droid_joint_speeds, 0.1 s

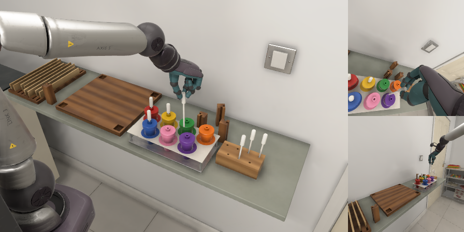R joints 24 2 -15 105 -2 35 5, 430 -282 253, 2 0 -100, 74 -67 1, 6, tips 15 34 124, 24 55 125, 7 56 126, -10 40 63, -22 39 57. Torso joints 696. Base. Camera -289 -422 762, 76 18 -63, 23 -97 -1

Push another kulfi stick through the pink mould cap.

[-0.11, -0.04, 0.13, 0.17, -0.27, -0.10, 0.41, 1.00, 0.000, 0.000, 0.000, 0.000, 0.000, 0.000, 0.000, 0.000, 0.000, 0.000, 0.000, 0.000, 0.000, 0.000, 0.000, 0.000, 0.000, 0.000, 0.00]
